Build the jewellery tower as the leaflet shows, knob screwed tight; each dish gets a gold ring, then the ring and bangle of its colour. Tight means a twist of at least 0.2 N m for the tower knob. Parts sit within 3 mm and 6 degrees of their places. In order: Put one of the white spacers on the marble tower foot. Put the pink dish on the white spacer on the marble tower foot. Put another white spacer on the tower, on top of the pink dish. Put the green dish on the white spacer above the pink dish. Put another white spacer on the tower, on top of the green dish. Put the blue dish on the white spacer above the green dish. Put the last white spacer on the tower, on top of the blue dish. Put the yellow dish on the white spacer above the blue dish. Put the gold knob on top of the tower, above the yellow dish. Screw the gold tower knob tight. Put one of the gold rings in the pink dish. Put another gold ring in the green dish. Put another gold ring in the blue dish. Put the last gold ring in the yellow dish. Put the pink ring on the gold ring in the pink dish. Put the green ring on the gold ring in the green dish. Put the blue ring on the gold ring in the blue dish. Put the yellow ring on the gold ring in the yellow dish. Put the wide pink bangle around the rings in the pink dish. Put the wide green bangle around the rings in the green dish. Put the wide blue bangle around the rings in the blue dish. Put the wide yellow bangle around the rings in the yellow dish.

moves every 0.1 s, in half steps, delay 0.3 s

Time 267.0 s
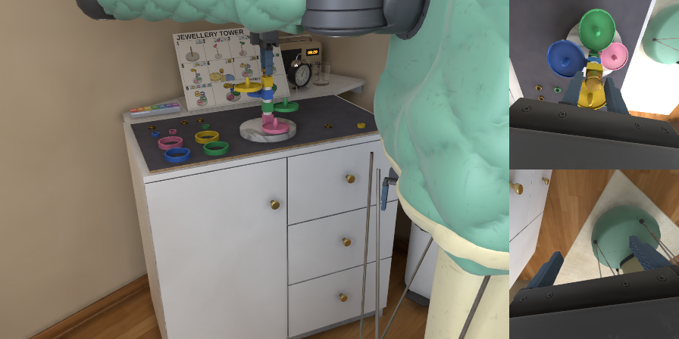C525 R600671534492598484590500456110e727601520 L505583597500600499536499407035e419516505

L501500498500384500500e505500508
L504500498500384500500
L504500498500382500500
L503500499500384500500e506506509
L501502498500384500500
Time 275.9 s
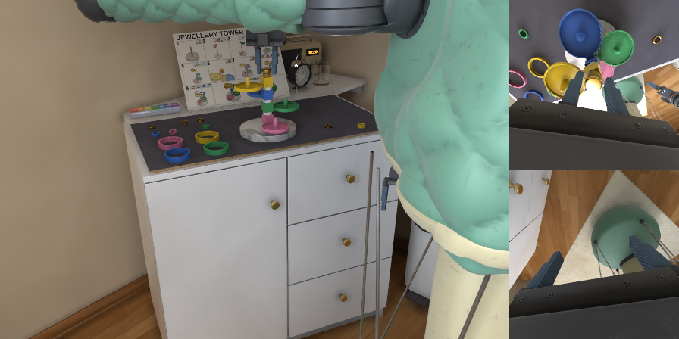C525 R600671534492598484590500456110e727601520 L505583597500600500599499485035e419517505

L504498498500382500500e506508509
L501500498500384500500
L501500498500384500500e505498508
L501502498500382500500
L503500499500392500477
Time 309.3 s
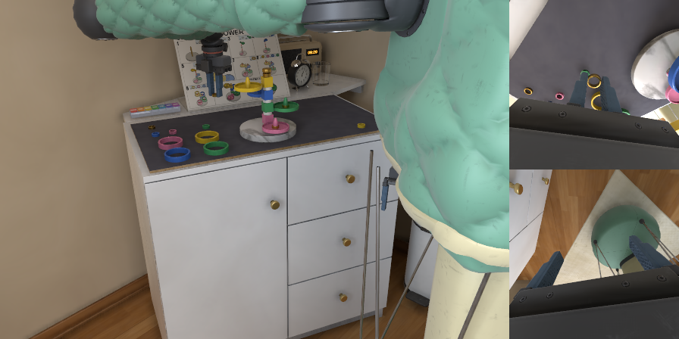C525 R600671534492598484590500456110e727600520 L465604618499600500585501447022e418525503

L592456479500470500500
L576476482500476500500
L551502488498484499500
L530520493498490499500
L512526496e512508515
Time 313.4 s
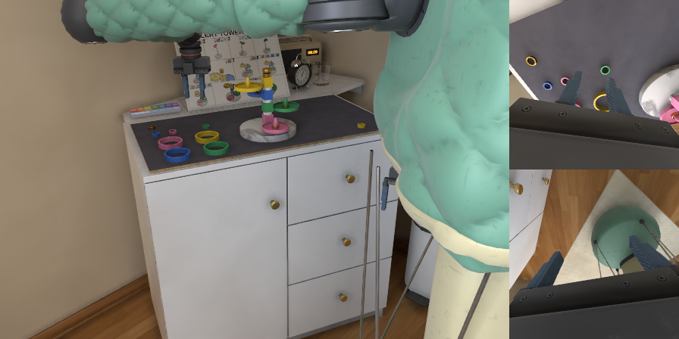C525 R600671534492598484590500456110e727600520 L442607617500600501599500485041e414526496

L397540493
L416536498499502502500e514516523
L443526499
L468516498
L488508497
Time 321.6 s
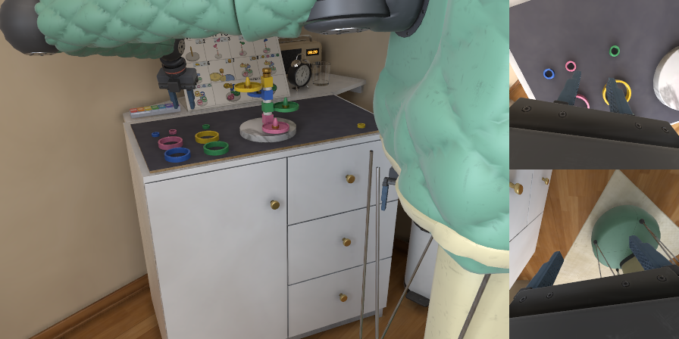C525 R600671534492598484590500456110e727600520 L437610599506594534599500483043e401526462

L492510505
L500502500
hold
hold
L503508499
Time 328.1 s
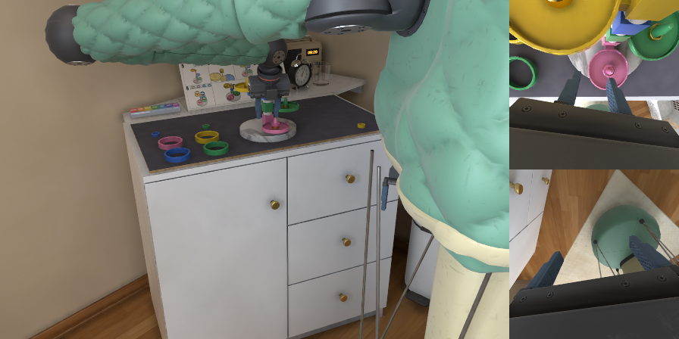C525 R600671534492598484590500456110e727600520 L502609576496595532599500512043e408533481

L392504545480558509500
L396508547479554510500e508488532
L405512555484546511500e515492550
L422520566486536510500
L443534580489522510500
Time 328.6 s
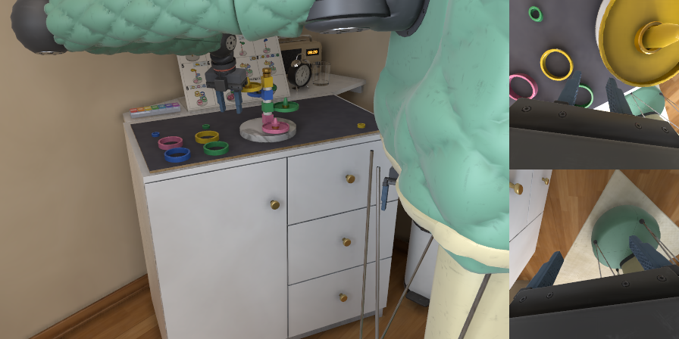C525 R600671534492598484590500456110e727600520 L474607581508598517591500459043e403526469

L464542593491510511500
L480546590493500510500
L489542579496498507500e547520593
L492530552498496503500
L497518531501498503500
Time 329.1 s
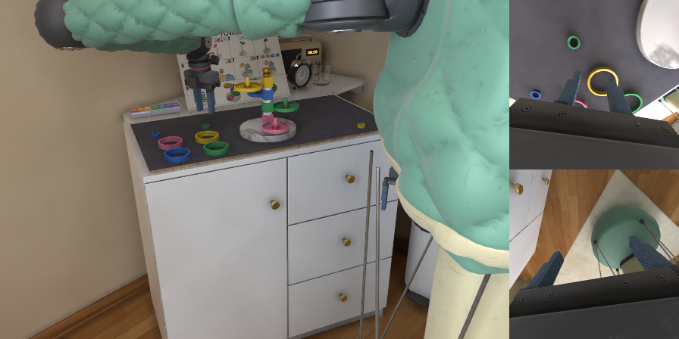C525 R600671534492599485590500456110e727600520 L455613600503600503577499436043e409527484

L500510512
hold
hold
hold
hold
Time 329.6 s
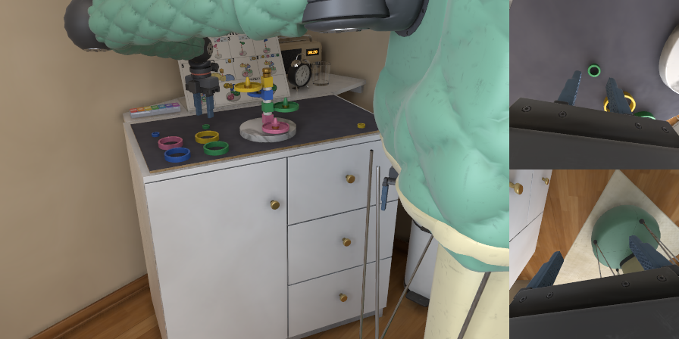C525 R600671534492598485590500456110e727600520 L453620612501600500578500437043e415530496

L501508498
L502518497
L502534497499500502500
L504544498
L503540499
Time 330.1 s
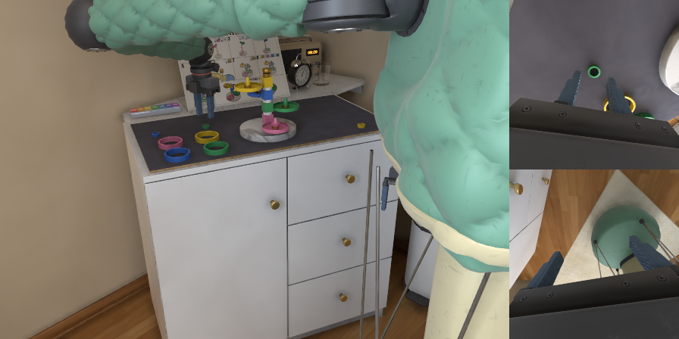C525 R600671534492598484590500456110e727600520 L453621613500600500578500437043e415530497

L501526498500500500477
L501512498
L502506497
hold
hold
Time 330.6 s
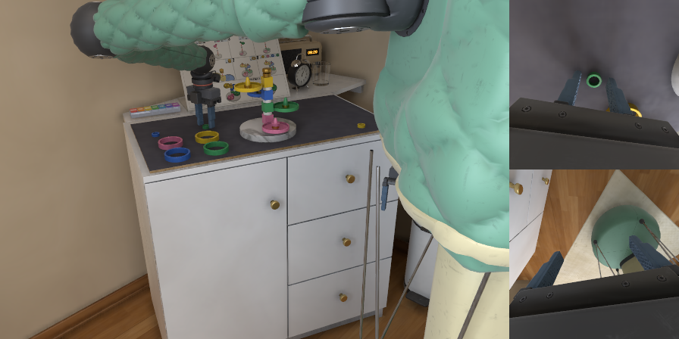C525 R600671534492598484590500456110e727600520 L453630613500600500577500437043e417534498

L501502498500500500494
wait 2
L501492498
L504480498
L512458500e501482506
L524440499e502478508
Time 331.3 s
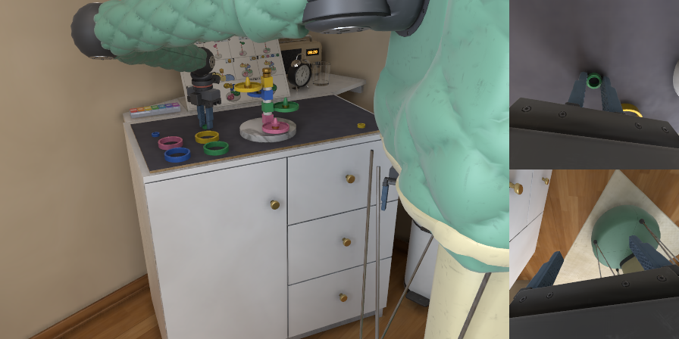C525 R600671534492598484590500456110e727600520 L453630613500600500577500437024e417535498

L545422500503500499500e502474511
L564414504503502499500e509474523
L582408506e514470530
L591408506501502498500
L594408506502502497500
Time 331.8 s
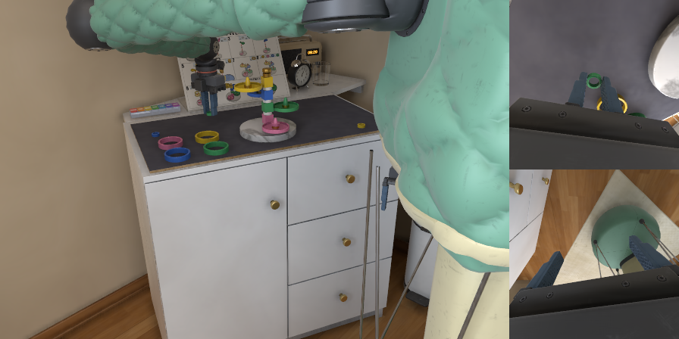C525 R600671534492598484590500456110e727600520 L459617613500600501578500437024e416530497

L594408506
L599420502498498499500e531474551
L603436500496494502500e537474557
L609462494495488504500e546488565
L610488485494486506500e549498565
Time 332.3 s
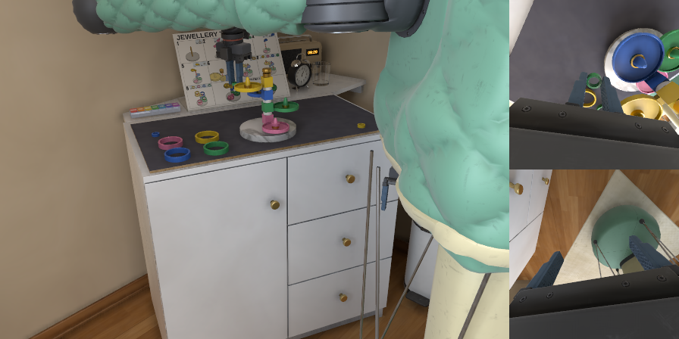C525 R600671534492598484590500456110e727600520 L482593615502600503577500436024e418523503

L602522471495492504500e543512554
L588546459497500501500e533526538
L572566451501506498500e519534519
L553564455504510498500e511530509
L534554465502508497500
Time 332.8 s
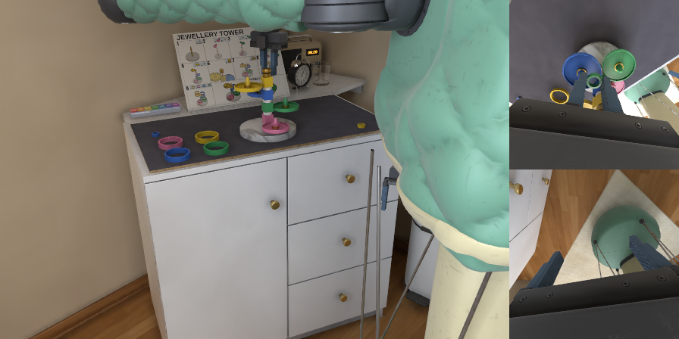C525 R600671534492598484590500456110e727600520 L509589611498600498582501442024e427519516

L519532481502506497500
L508516491
L505506496
hold
L501500498
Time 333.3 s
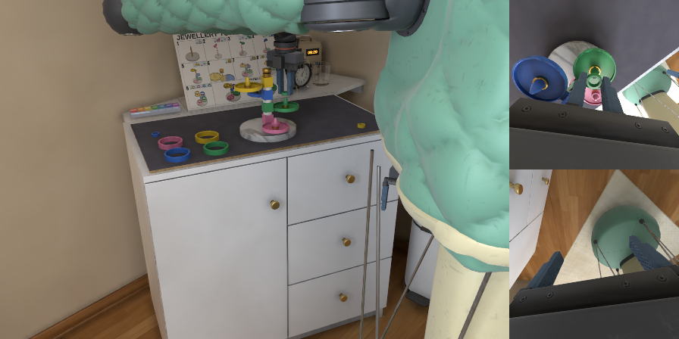C525 R600671534492598484590500456110e727600520 L519602603500600500578500437024e429526517

hold
hold
hold
L499500497
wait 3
L501508498
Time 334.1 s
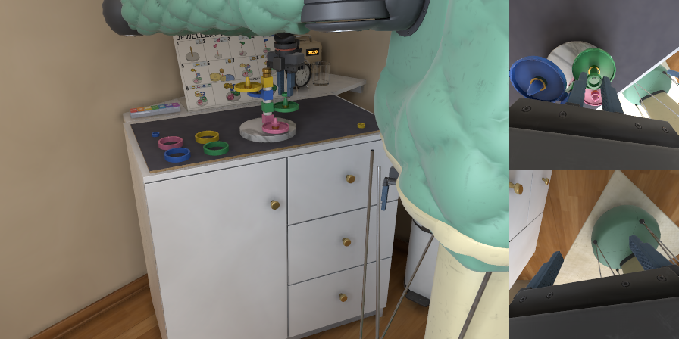C525 R600671534492598484590500456110e727600520 L519602603500600500578500437024e429526517

L501514498
L501526498
L501530498
L501530498
L501520498499500502512
L501512498
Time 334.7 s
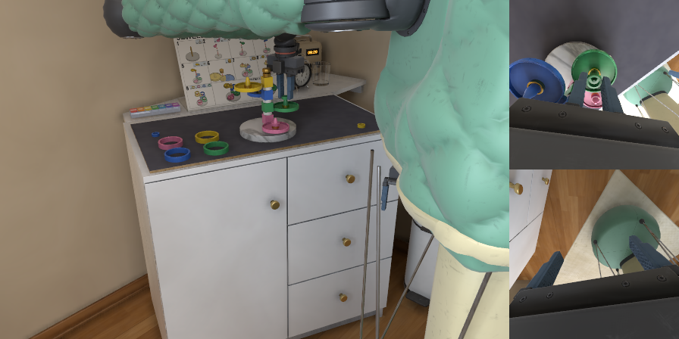C525 R600671534492598484590500456110e727600520 L519605603500600500578500437024e429527517

L501504498500500500500
hold
hold
hold
L501492498
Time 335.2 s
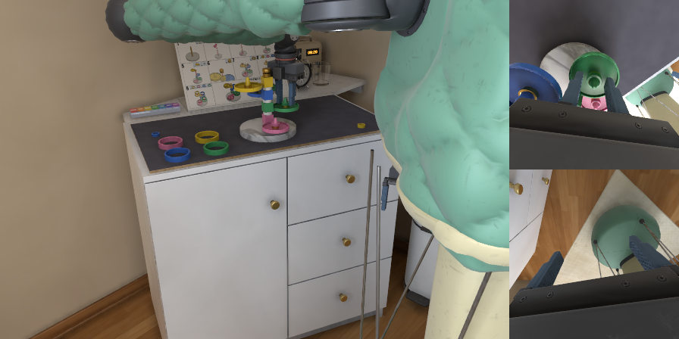C525 R600671534492598484590500456110e727600520 L519609603500600500578500437036e430530517

L502480501
L500462504
L496448509500498500507e505474510
L485436519500494500500
L470428528502492501500
L448434536503486499500
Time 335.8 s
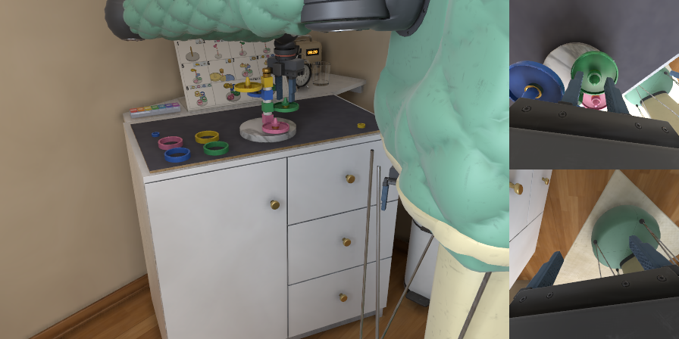C525 R600671534492598484590500456110e727600520 L519605604500600500578500437036e429528517

L428442541501482498500
L410466532501482498500e483484479
L400488519500486500500e476488470
L387510501502488501500e469498459
L383524493502490501500
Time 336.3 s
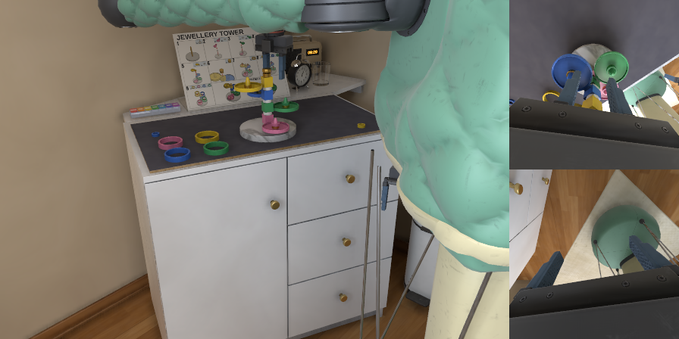C525 R600671534492598484590500456110e727600520 L508589612500600501583500445043e427521515

L380532487502490501500
L381536485500490500500
L383538482500492500500e474510455
L385542478500494500500e476506456
L388546475e480510461
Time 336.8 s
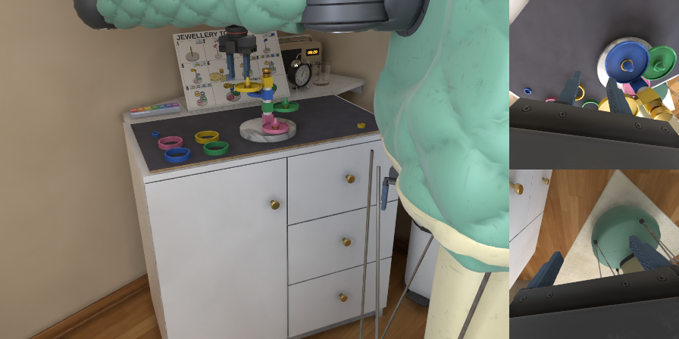C525 R600671534492598485590500456110e727600520 L480591613501600502589500454043e418521502

L391550470e481516459
L389552469499498502500e485518464
L390554467e488516471
L395552470e490512475
L395552468
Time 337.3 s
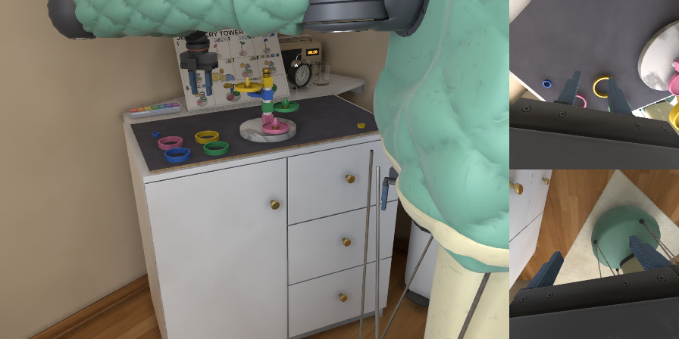C525 R600671534492598484590500456110e727600520 L450602608501600501591499458043e410523488

L403548470499500502500
L419542474
L447530482
L472518489
L487508494
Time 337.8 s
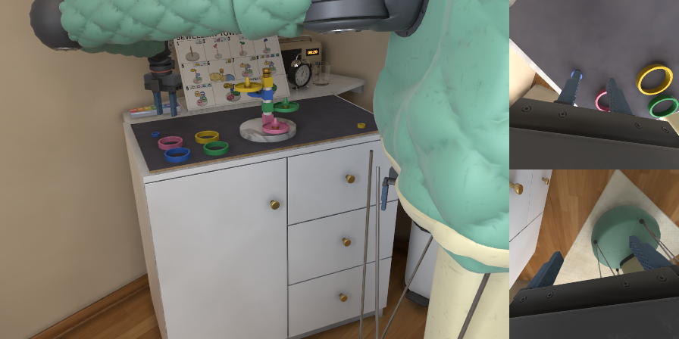C525 R600671534492598484590500456110e727600520 L422616600501600500591499459043e406526478

hold
hold
hold
hold
hold
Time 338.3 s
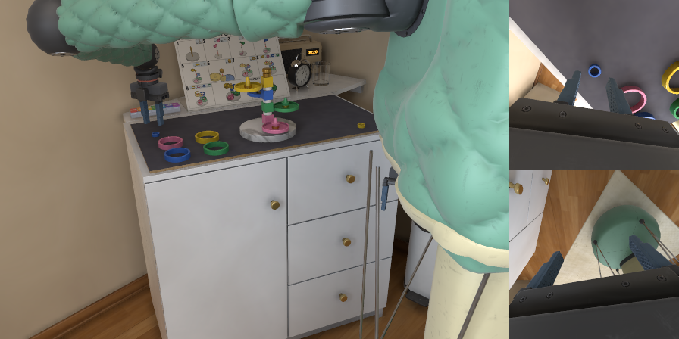C525 R600671534492598484590500456110e727600520 L414620597500600500591500459043e406528476

L506498499
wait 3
L502508497
L502520497
L501534498
L501542498e511512524
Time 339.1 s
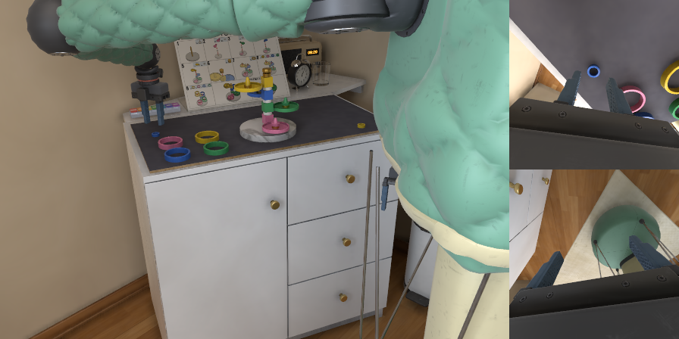C525 R600671534492598484590500456110e727600520 L414620597500600500591500459043e406528476

L503538499
L503526499502498501477
L502514497
L502504497
hold
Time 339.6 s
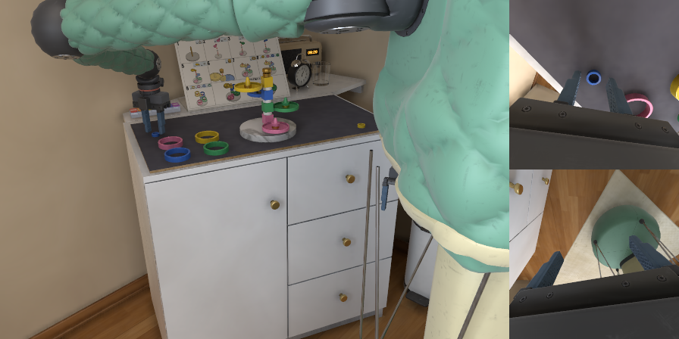C525 R600671534492598484590500456110e727600520 L414628597500600500591500459043e407530478

hold
L501500498
L501500498500500500495
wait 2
L504490498
L507478500
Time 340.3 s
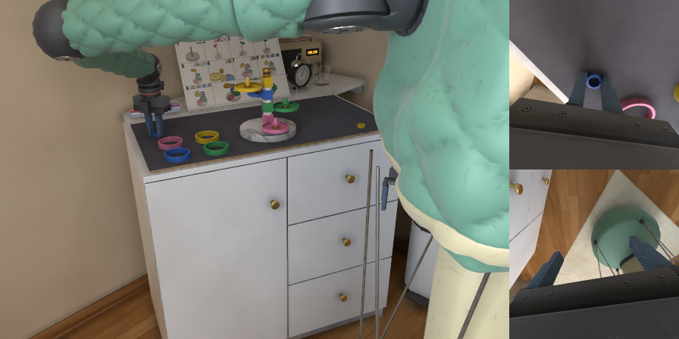C525 R600671534492598484590500456110e727600520 L414630597500600500591500460023e407531478

L521460504499500502500
L541448510
L569438518
L590436523e512482536
L607432526
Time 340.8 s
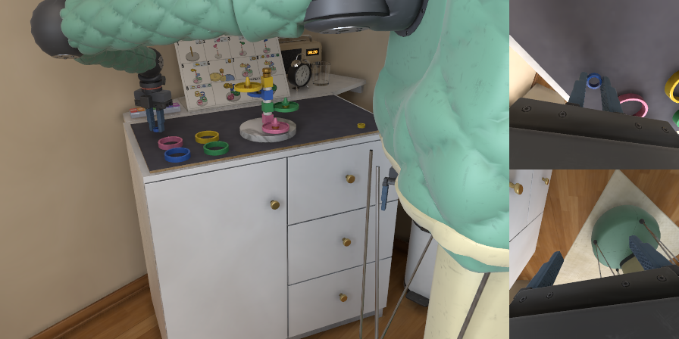C525 R600671534492598484590500456110e727600520 L417625598500600500592500460023e407530478

L610436528
L617438528
L617440526e527490561
L618442524e529486562
L617446521501498498500e531484563
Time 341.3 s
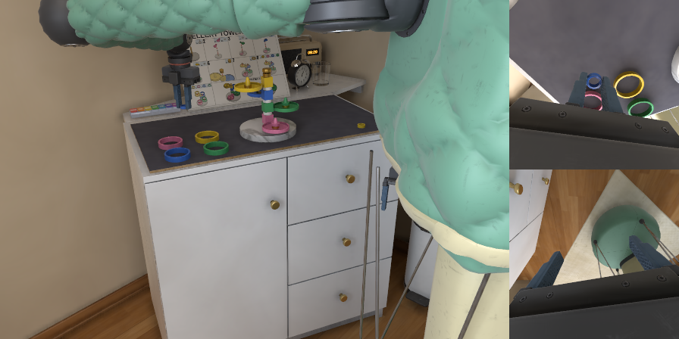C525 R600671534492598484590500456110e727600520 L441609605499600500591501460023e409525484

L621450519
L619456515
L622464510
L620474506500502500500e541498565
L604490501e539496558
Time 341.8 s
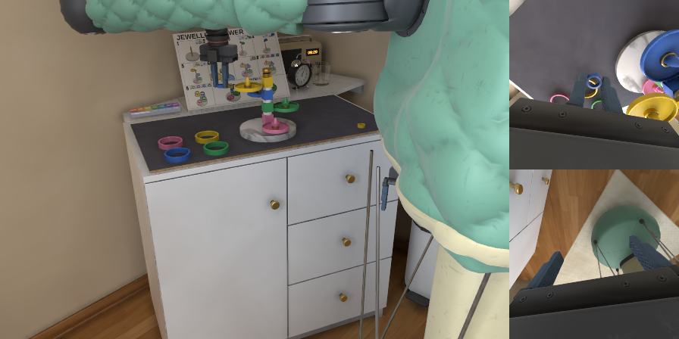C525 R600671534492598484590500456110e727600520 L471595611500600500592500460023e414522497

L586502496
L555510495
L531510496
hold
hold
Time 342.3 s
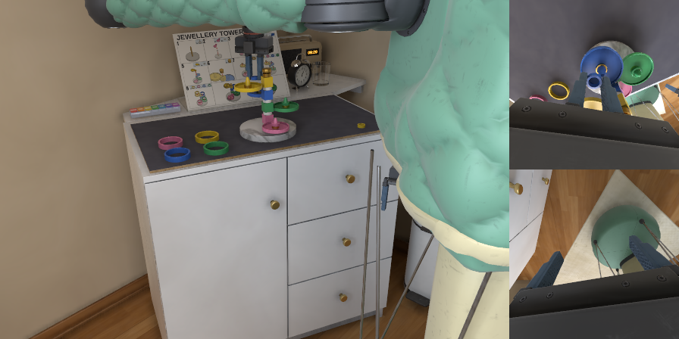C525 R600671534492598484590500456110e727600520 L497591612499600500591501460023e422521509

hold
hold
L501506498
L501514498
L502526497
L504532498
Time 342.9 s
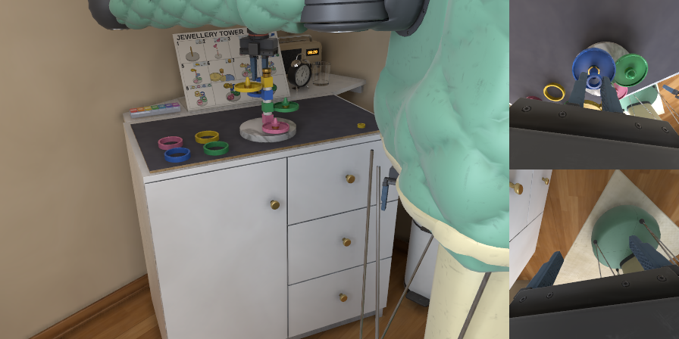C525 R600671534492598484590500456110e727600520 L499592612500600500591500460023e424522511

L503528499
L501520498500502500512
L501512498
hold
hold
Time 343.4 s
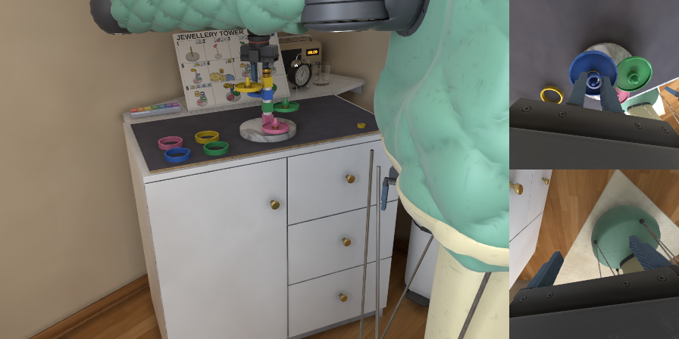C525 R600671534492598484590500456110e727600520 L499598612500600500591500460023e424524511

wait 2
L503490502
L509482508499500502507
L529472514496504502500e527484536
L554472516496508502500
L584482509
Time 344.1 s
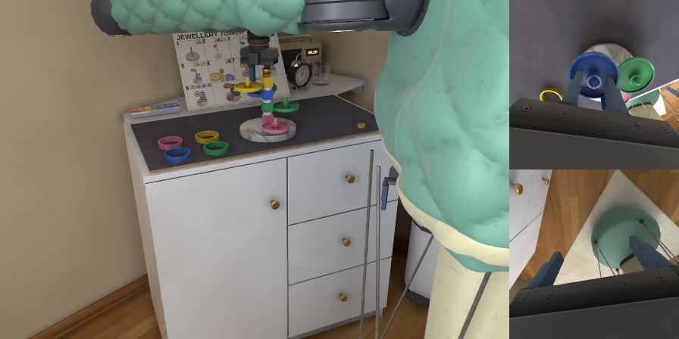C525 R600671534492598484590500456110e727600520 L499599612500600500591500459035e424525512

L606502495
L619522482500498500500e554516556
L624534473501496498500e557520556
L626542472e563526557
L623546475503496499500e565536554
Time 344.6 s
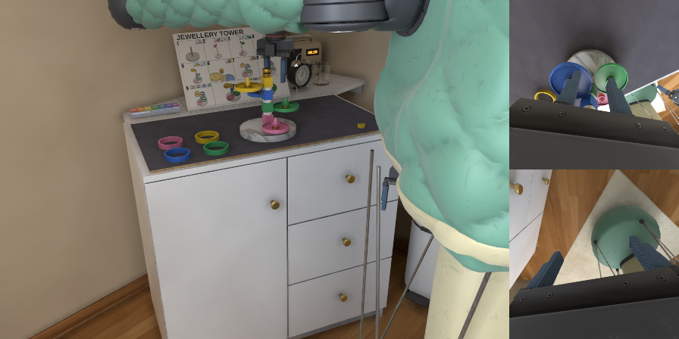C525 R600671534492598484590500456110e727600520 L514594615499600498590500456042e432523522

L622550477e573538557
L621552478e577540554
L622552477e581536555
L620552477
L607548481501498498500
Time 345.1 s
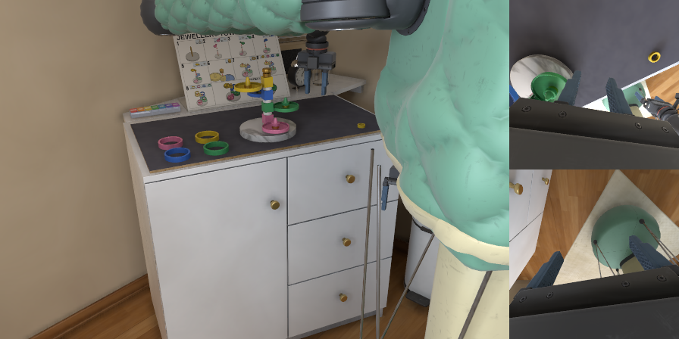C525 R600671534492598484590500456110e727600520 L546605609499600499591501459042e447530535

L594542484
L563530488
L538520493e539514518
L514510497e518502509
L504504498
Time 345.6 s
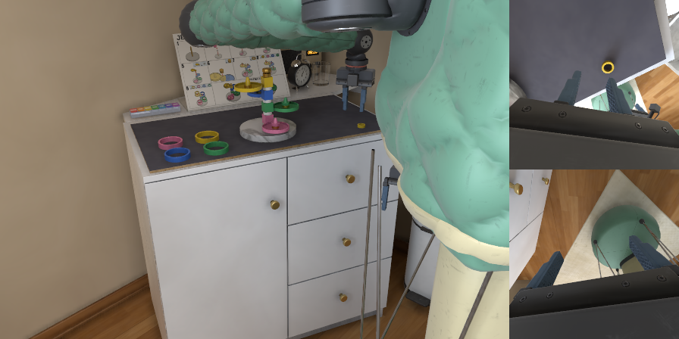C525 R600671534492598484590500456110e727600520 L575618604499600499591500459042e466539546

hold
hold
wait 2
L497500498
L495502497
L495502497
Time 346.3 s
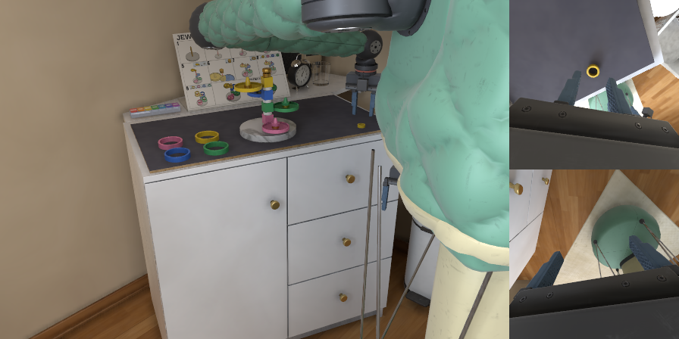C525 R600671534492598484590500456110e727600520 L581620604500600500591500459042e470541548

hold
hold
L498508499
L498518499
L498534496
L498544496
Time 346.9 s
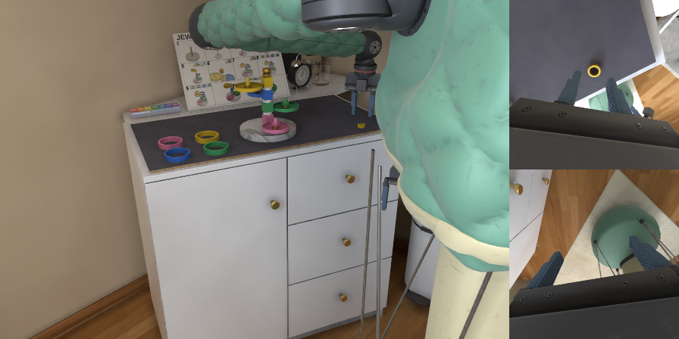C525 R600671534492598484590500456110e727600520 L580620604500600500591500459042e470541548

L499540497
L499528497502500501477
L498514499
L498506499
hold
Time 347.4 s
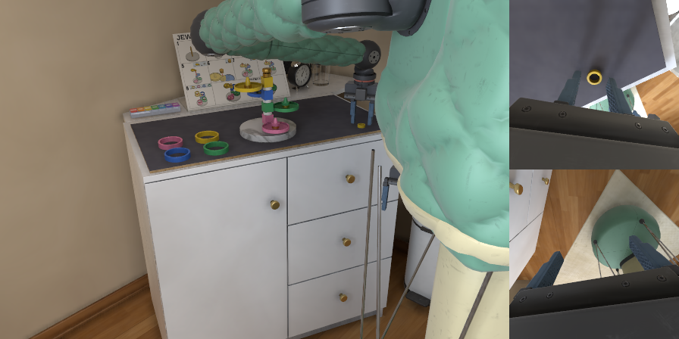C525 R600671534492598484590500456110e727600520 L580628604500600499591500459042e471545547

hold
hold
L498500496501500498494
hold
hold
hold
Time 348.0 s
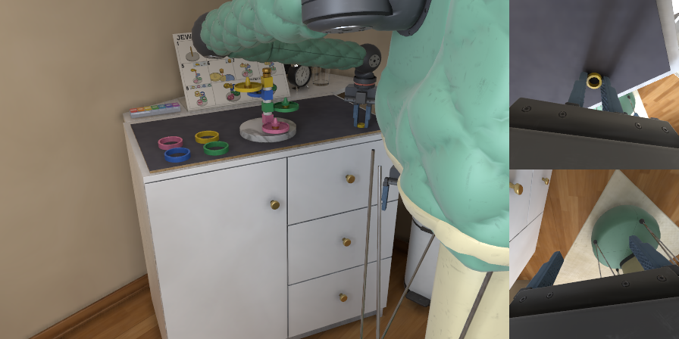C525 R600671534492598484590500456110e727600520 L580630604499600500591501459024e472546547

L500492500498500499500
L497482498
L483462494
L463448483e468468491
L438436474e443458477
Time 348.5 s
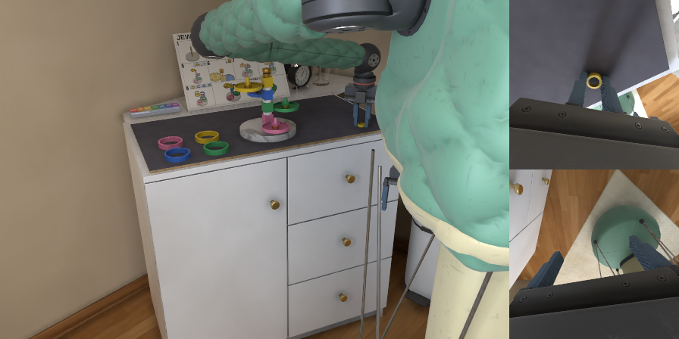C525 R600671534492598484590500456110e727600520 L580629604500600500591500459024e471546547

L418434468e426458464
L404430464500500500500e414456452
L399430461
L397430460500502500500
L397432460
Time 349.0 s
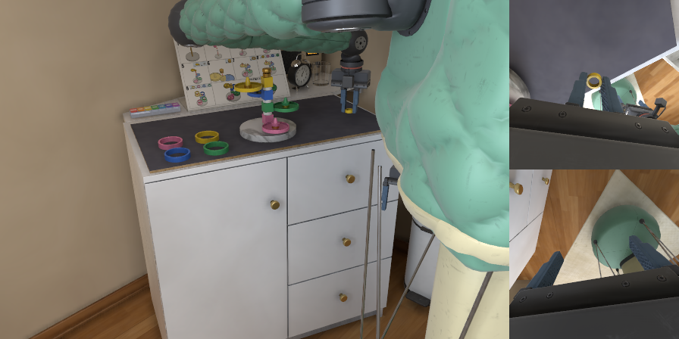C525 R600671534492598484590500456110e727600520 L566614598500600500591500459024e459538542

L395434463500500500500e420462429
L392438468500498500500e421462423
L386440474503498499500e425464418
L385444476503496499500e432464418
L385450478
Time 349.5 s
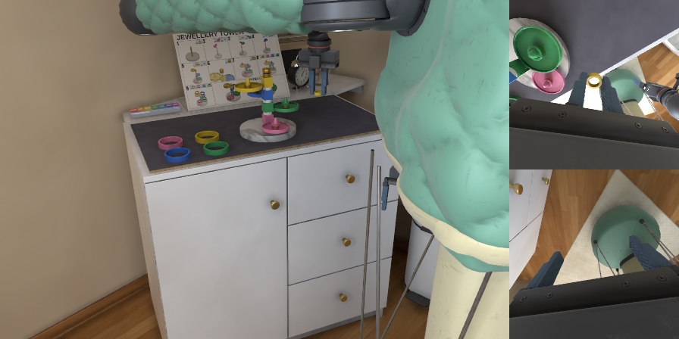C525 R600671534492598484590500456110e727600520 L540597589501600501591500459024e436527525

L384448484500496500500
L389460495
L395472511498500503500e470484450
L409492527495502504500e488488478
L425506535495504504500
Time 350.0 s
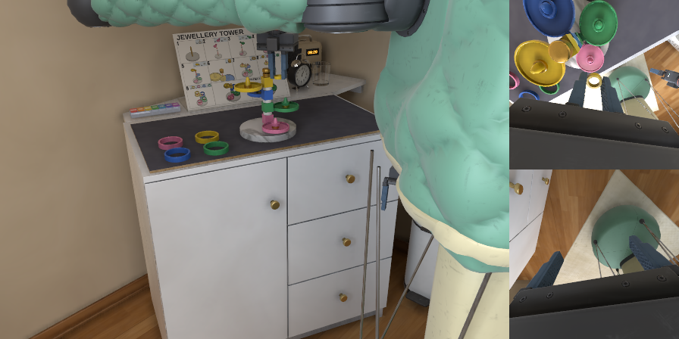C525 R600671534492598485590500456110e727600520 L510583584502600503592499461024e417519501

L452512531
L474512519499502502500
L491506506
L500502500
hold
